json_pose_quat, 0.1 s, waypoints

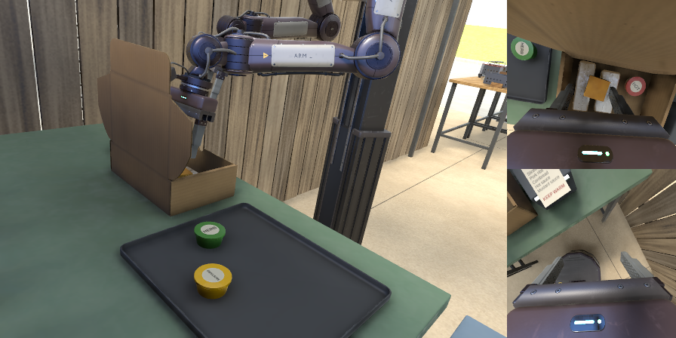R 332 -205 150, 26 0 -97, 0 -100 0, 110. L 480 189 117, 22 14 -97, 52 -85 0, 67. Base. Camera 604 961 408, -34 -86 -39, -94 32 11
{"right": {"position": [0.332, -0.205, 0.150], "rotation": [0.002, -0.991, 0.001, -0.131], "gripper": 0.110}, "left": {"position": [0.480, 0.189, 0.117], "rotation": [0.035, -0.954, -0.269, -0.127], "gripper": 0.067}, "base": [0.000, 0.000, 0.000]}

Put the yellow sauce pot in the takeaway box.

{"right": {"position": [0.332, -0.206, 0.150], "rotation": [-0.002, -0.992, 0.002, -0.128]}, "left": {"position": [0.441, 0.256, 0.117], "rotation": [0.040, -0.949, -0.285, -0.127]}}
